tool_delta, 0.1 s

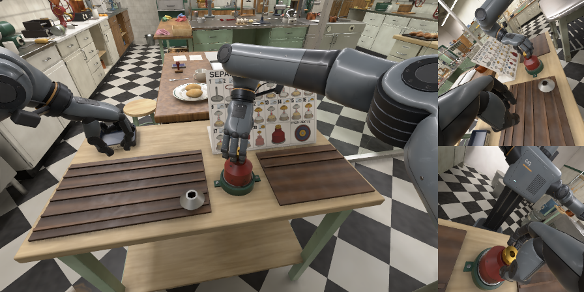R 63 362 415, 2 100 0, -30 1 -95, 46, tips 17 16 123, 26 79 125, 6 78 125, -15 77 121. L -242 296 353, 1 100 0, -75 0 -67, 19, tips 17 -29 124, 25 -65 125, 6 -64 124, -13 -40 67. Base. Head 3 40. Camera 493, 0 64 77, 100 0 0

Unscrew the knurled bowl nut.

R503501500499500552498t500501500i500498500m500499500r500500500 L500500500500500500501t500500500i500500499m500500500r500500500 B500500500 E499500
